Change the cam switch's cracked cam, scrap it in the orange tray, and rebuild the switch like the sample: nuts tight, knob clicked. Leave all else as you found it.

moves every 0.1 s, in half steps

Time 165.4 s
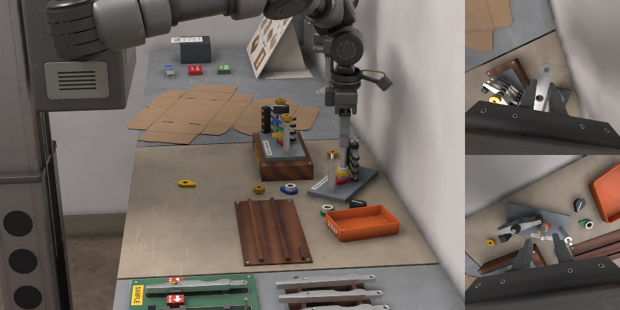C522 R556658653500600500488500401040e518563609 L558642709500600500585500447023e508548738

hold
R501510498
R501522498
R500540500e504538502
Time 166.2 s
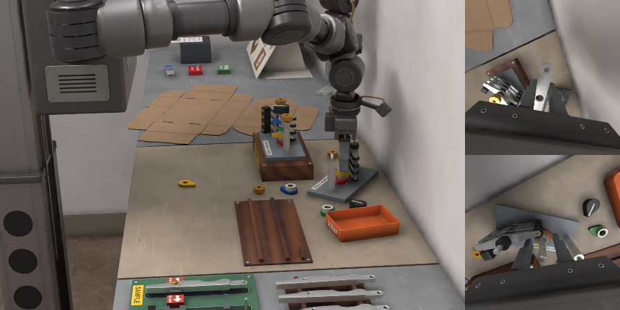C522 R556674653500600499488499401040e518576611 L558642709500600500585500447023e507548738

R497530501e496528503 Le502496501
R500510500e498512499
Re498504499 Le505492503
R498502499 Le505498503
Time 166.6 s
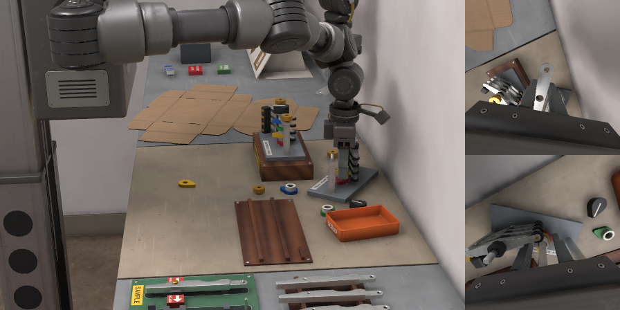C522 R556676653500600499488499401040e518580611 L558642709500600500585500447023e507549737

hold
hold
hold
hold
hold
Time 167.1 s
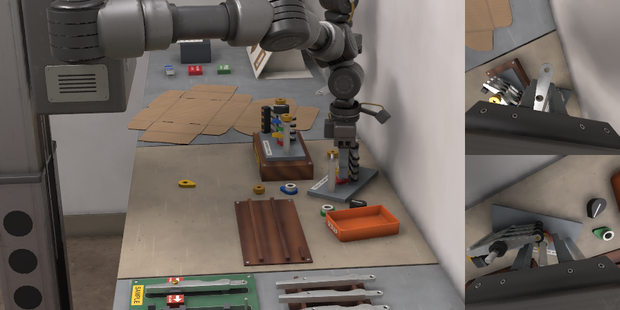C522 R556676653500600500488499401040e518579612 L558642709500600500585500447023e507548738

R499498497
hold
hold
hold
R500500500502500501486
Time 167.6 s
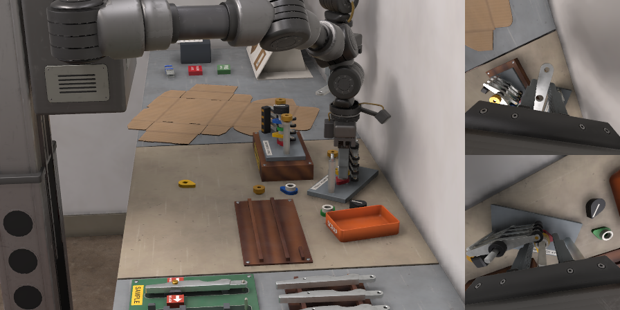C522 R556676653500600500488500401040e518579611 L558642709500600500585500447023e507548737

hold
hold
hold
R498500499498500499493
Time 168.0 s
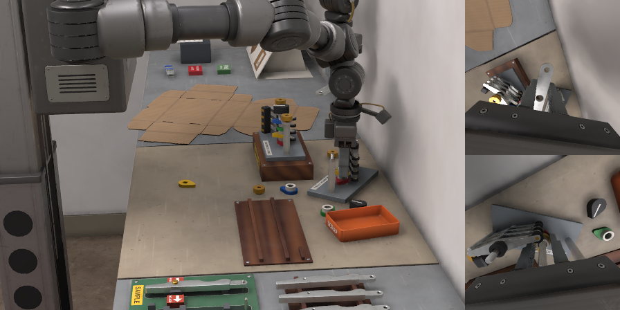C522 R556676653500600500488500401030e518579611 L558642709500600500585500447023e507548737

hold
R498494499500500500500
R501486498
R501470498
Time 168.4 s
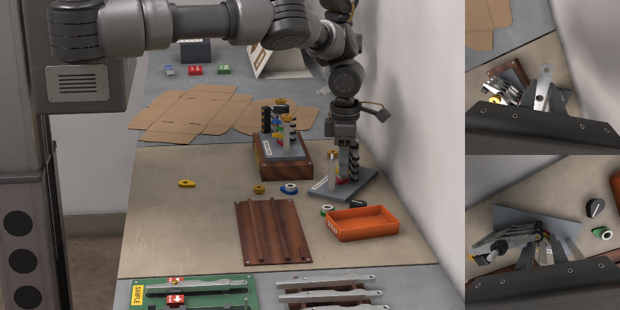C522 R556675653500600500488500401030e518578611 L558642709500600500585500447023e507548737

R498454499
R498440499
R499434497
R501438498
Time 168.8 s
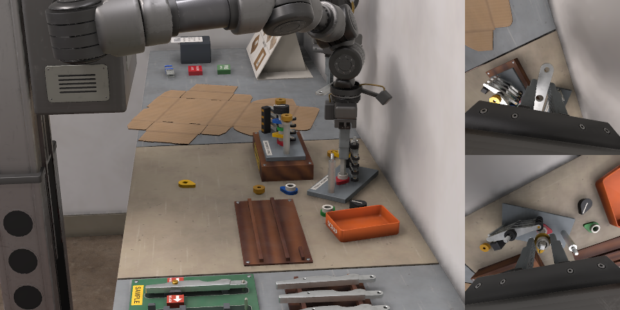C522 R556664653500600500488500401030e519570609 L558642709500600500585500447023e507548737

R499448497
R498462495
R499480488
R499492475
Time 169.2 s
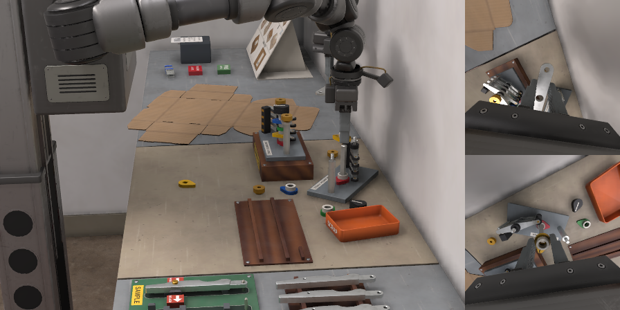C522 R556655651500600500488500401030e519564606 L558642709500600500585500447023e507548737

R498498462
R498498448
R499500437
R498500428
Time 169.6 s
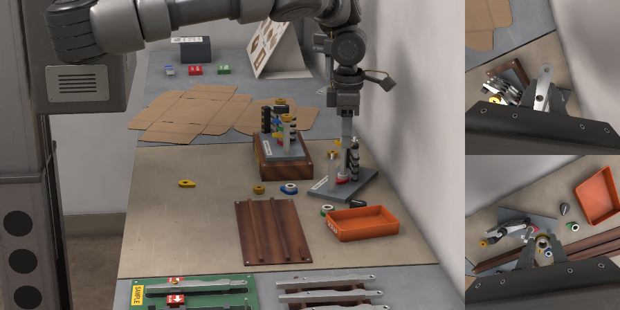C522 R555655641500600500488500401030e521562595 L558642709500600500585500447023e507548737

R499500427
R502506426
R505522427
R508534426e503512442
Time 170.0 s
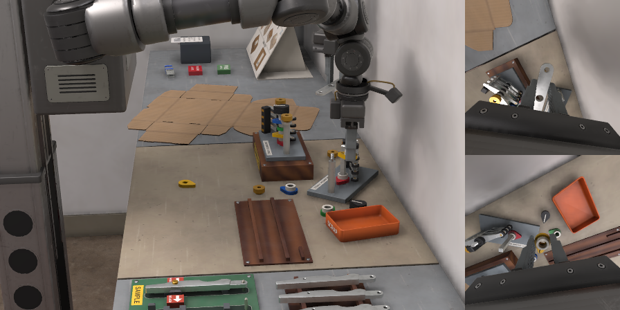C522 R556657625500600500488500401030e523562580 L558642709500600500585500447023e507548737

R508540426e501514445
R509540429
R511540430
R512536437
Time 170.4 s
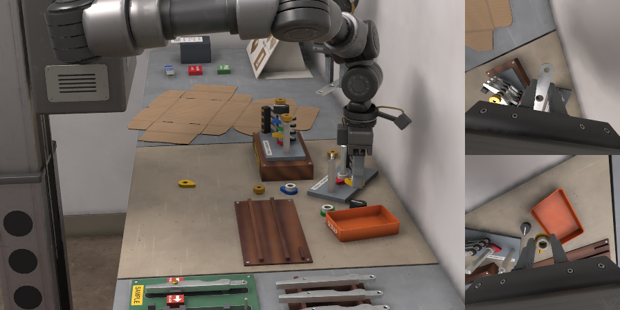C522 R558666610500600500488500401030e523566569 L558642709500600500585500447023e507548738

R511530448
R509524462
R506518474
R502514486
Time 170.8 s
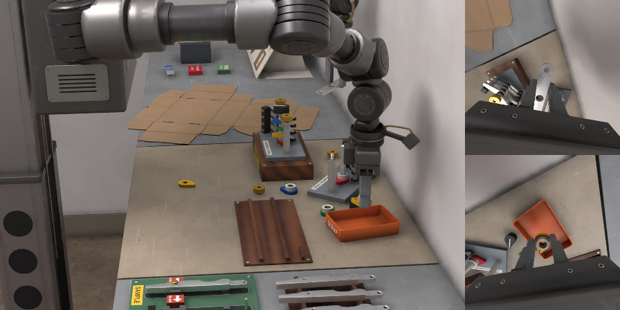C522 R560671601500600500488500401030e522570564 L558642709500600500585500447023e507548737

R501514494
R501512498
hold
R499502502
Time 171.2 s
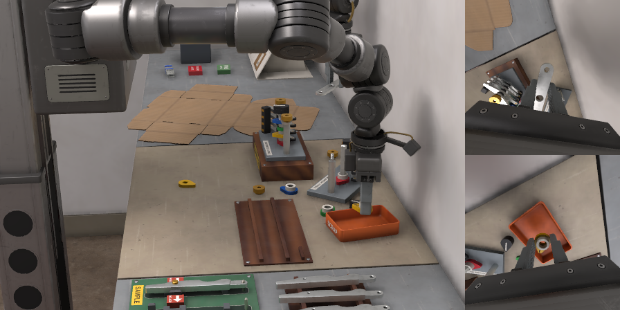C522 R560674600500600500488500401030e523571564 L558642709500600500585500447023e507548737

hold
hold
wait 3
R496508503
R494518504
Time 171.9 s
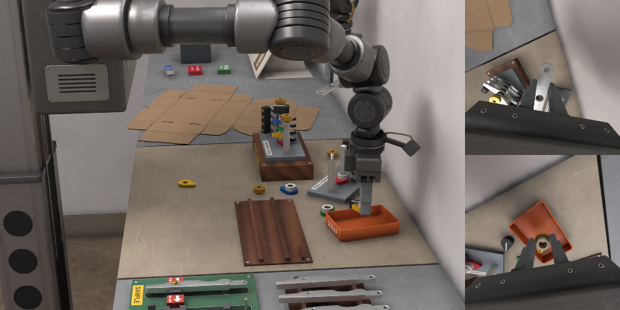C522 R560675601500600500488500401030e523572564 L558642709500600500585500447023e507548737

R494532504
R497542501
R500538500501500498500
R500526500
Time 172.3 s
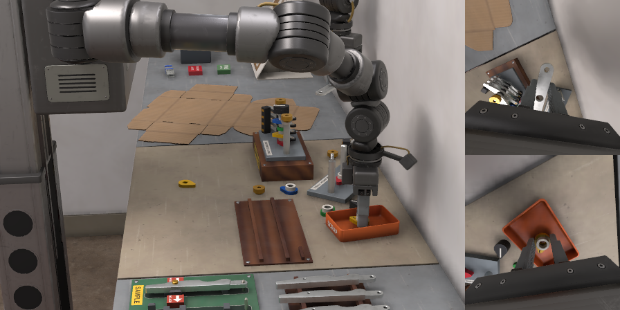C522 R559682601500600500488500401030e523578565 L558642709500600500585500447023e507548737

R500512500
hold
hold
R498500499500500500510
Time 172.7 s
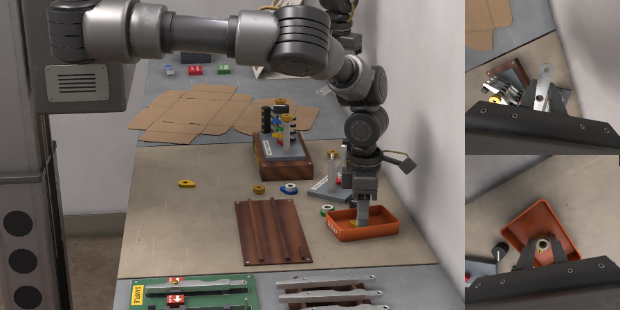C522 R559684601501600500488500401030e523579565 L558642709500600500585500447023e507548737

hold
hold
hold
hold
R500496500
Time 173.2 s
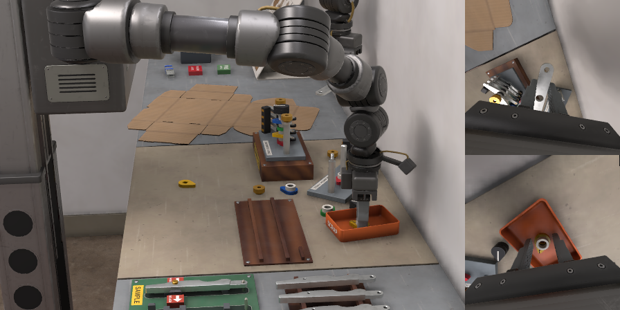C522 R559684601500600500488500401040e523579565 L558642709500600500585500447023e507548737

R500492500
R500490500
R500490500
hold
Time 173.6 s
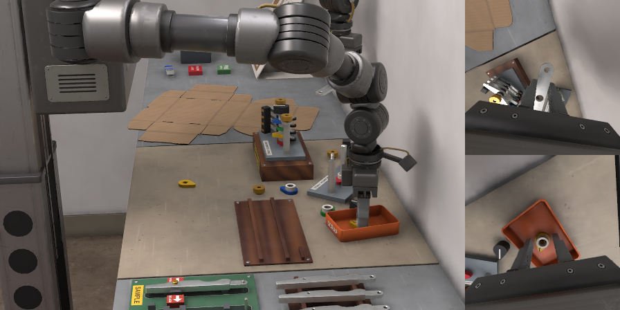C522 R559682601501600500488500401040e523578565 L558642709500600500585500447023e507548737

R500496500
hold
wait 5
R497500501
hold
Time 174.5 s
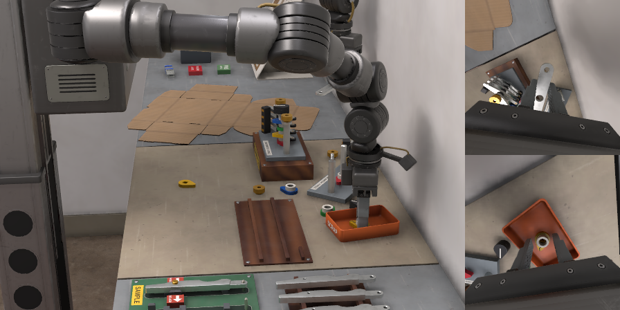C522 R559682601500600500488500401040e523577565 L558642709500600500585500447023e507548737

hold
R500500500
hold
hold
R499500502500500500479
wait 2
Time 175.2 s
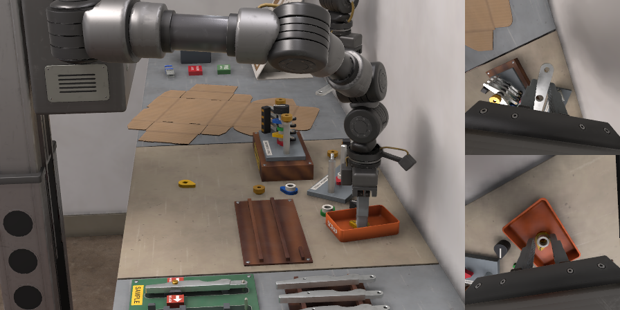C522 R559682601500600500488500401024e523578565 L558642709500600500585500447023e507548737

hold
R501498498
R501490498
R498480499500500500495
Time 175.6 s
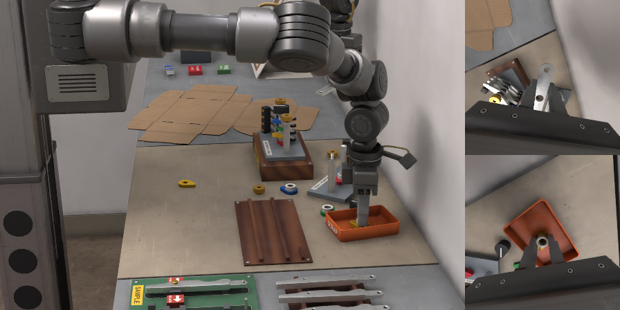C522 R559681601501600500488500401022e523577565 L558642709500600500585500447023e507548737

R497468501
R497462501
R493468506
R486482511e499478506
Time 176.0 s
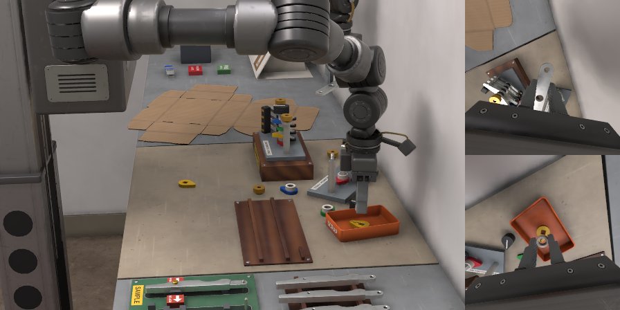C522 R558674602501600500488501401022e522572563 L558642709500600500585500447023e507548737

R474492523e500486509
R462496538
R447496552
R435494562
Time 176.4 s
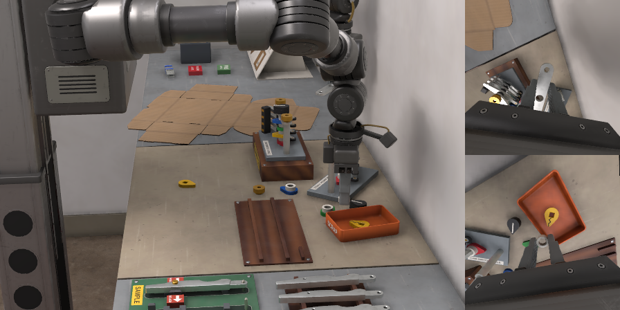C522 R549673611501600500488500401022e523570565 L558642709500600500585500447023e507548737

R426496567
R423496570
R424496572
R425496571
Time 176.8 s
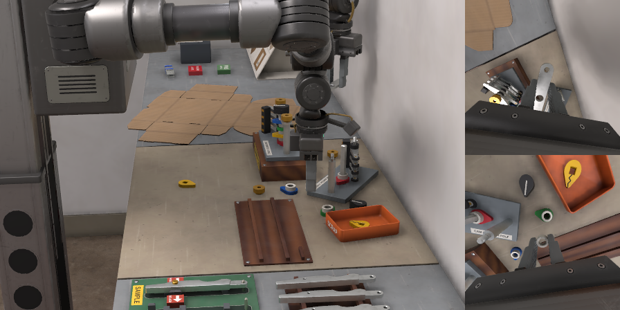C522 R533672626501600500488500401022e523571573 L558642709500600500585500447023e507548737

R428496568499500502500
R433494563e499500559
R441496554e497498554
R453496544
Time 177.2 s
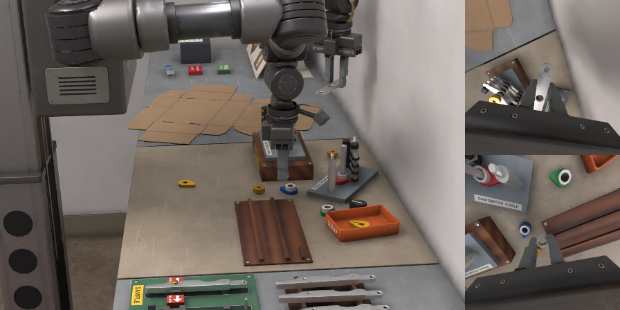C522 R520672639500600500488500401022e523571586 L558642709500600500585500447023e507548737

R468496529
R482498516
R490500506
hold
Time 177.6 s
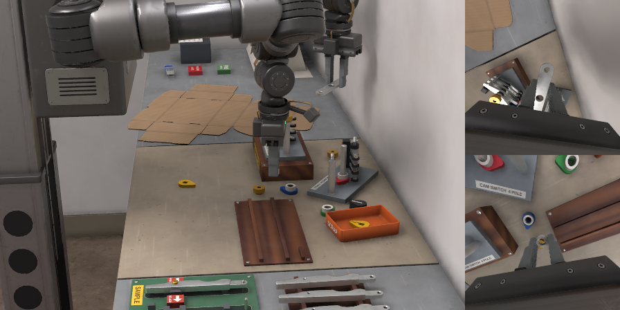C522 R516671642500600500488500401022e523572590 L558642709500600500585500447023e507548737

R500500500
hold
B499500500
B491500503
B477500508
B461500511
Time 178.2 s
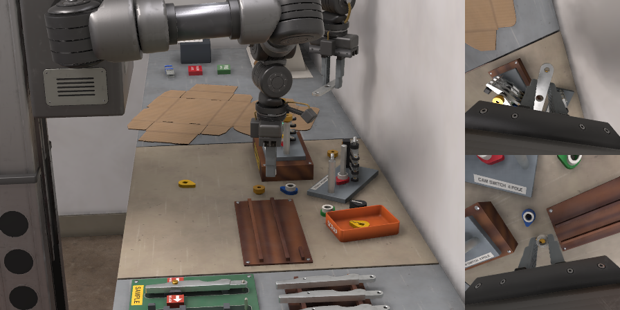C522 R513672644499600500490500401022e519572592 L554643711499600500586501448023e501548739

B451500513
B446500515
B448500515
B456500513
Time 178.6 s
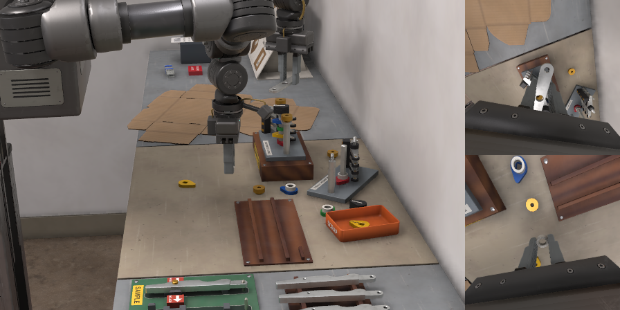C522 R488670646501600500494500400022e499571595 L525640715501600500588499452023e475548741

B469500511
B486500505
hold
hold
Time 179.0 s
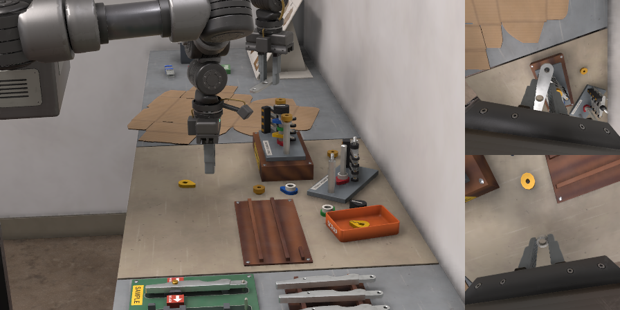C522 R481671647500600500496500400022e492572595 L517642717500600500588500453023e465548741

hold
hold
hold
hold
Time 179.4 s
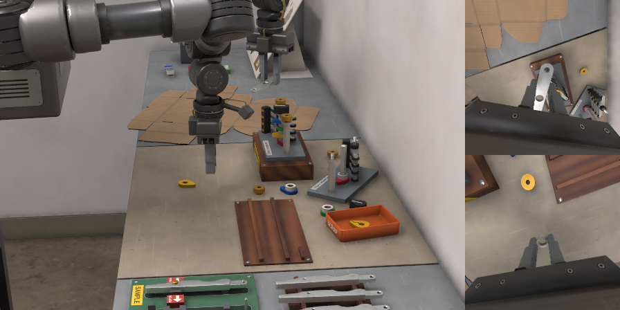C522 R481671647500600500496500400022e492572596 L517641717500600500589500453023e465548741

hold
hold
hold
hold
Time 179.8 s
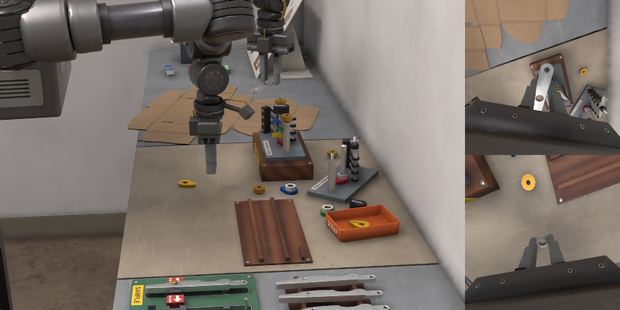C522 R481671647500600500496500400022e492572596 L518642717500600500589500454023e465548741

R491500505
R482502514
R468506527500498500500
R454508536
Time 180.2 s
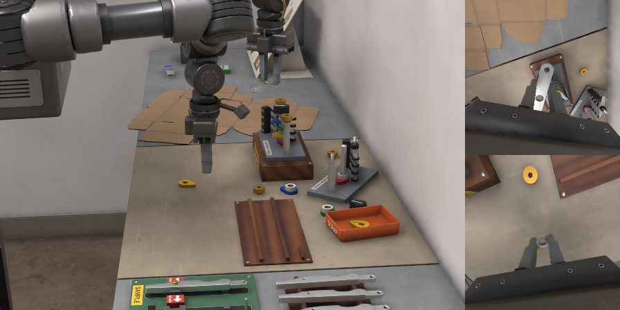C522 R478672650500600500496500400022e491573599 L518642717500600500589500454023e465548741

R446508543500498500500
R446508543500498500500
R456510532500498500500
R473510520
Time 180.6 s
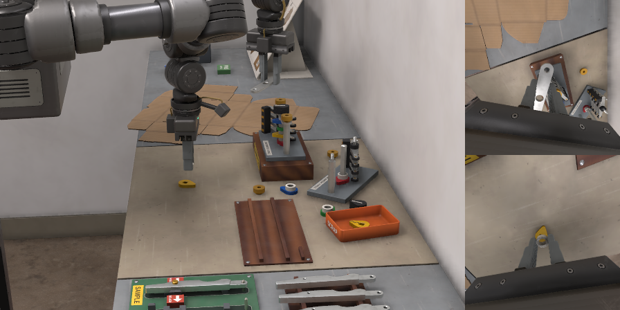C522 R467674659500600500498500400022e488576610 L517642717500600500589500454023e465548741

R486512511
R494512504
R498510499
hold
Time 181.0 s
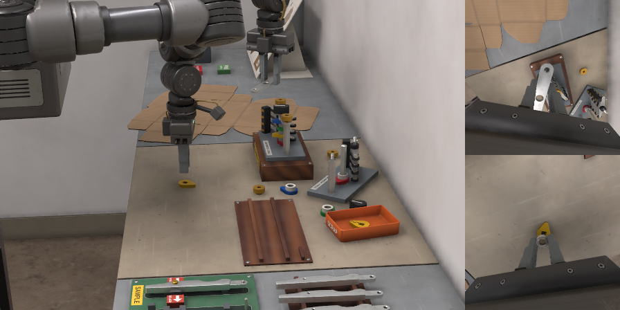C522 R465676660500600500498500400022e487578612 L517642717500600500589500454023e465548741

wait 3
R500500500
hold
hold
R499506497
R500514496
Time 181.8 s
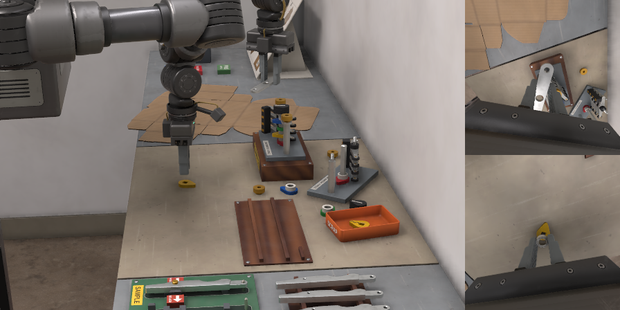C522 R466677660500600500498500400022e487578612 L517642717500600500589500454023e465548741

R500522496
R499526497
R500524500
R500518500
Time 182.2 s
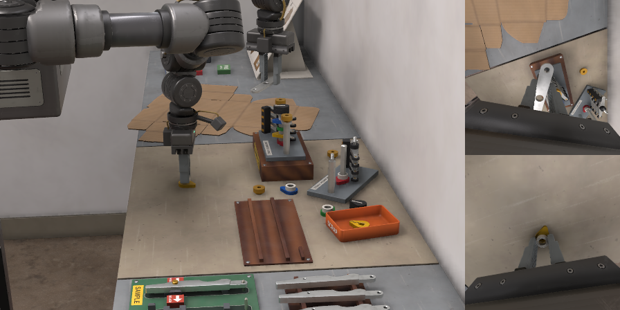C522 R466682660500600500498500400022e487582612 L517642717500600500589500454023e465548741

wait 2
R500500500
hold
R500500500500500500518
hold
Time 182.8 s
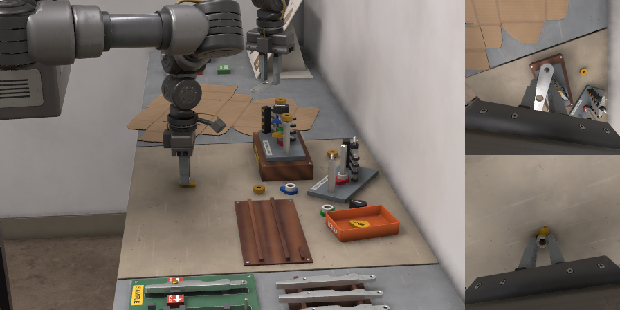C522 R466683660500600500498500400022e487583612 L517642717500600500589500454023e465548741

hold
hold
hold
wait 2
R498504499500502500500
